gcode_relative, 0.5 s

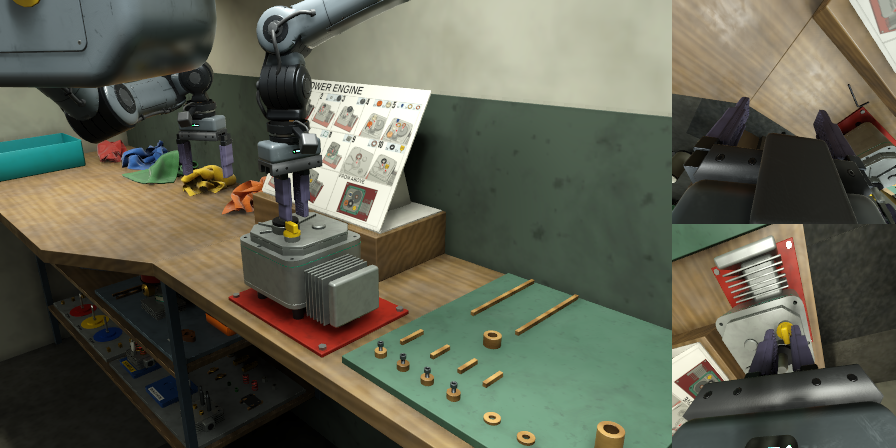R 342 -96 205, 0 0 -100, -82 57 0, 22. L 591 230 193, 0 0 -100, 0 -100 0, 94. Base. Camera -513 -499 521, 88 34 -34, 34 -94 -4

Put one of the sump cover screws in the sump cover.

T1 G91 G1 X-52.0 Y-95.3 Z-26.2 A0.0 B-0.2 C-4.3 S21.8
